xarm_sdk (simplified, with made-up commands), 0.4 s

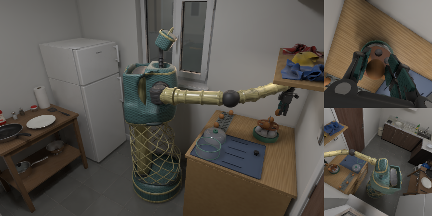R 1003 -137 243, 1 1 -100, -14 -99 -1, 44. Base. Camera 320 -1563 956, -15 87 -47, 99 17 0
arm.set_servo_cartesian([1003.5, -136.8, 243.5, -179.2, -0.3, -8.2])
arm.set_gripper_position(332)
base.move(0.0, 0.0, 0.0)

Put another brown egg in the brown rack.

arm.set_servo_cartesian([1008.6, -145.4, 213.4, -179.6, -0.8, -9.2])
arm.set_gripper_position(307)
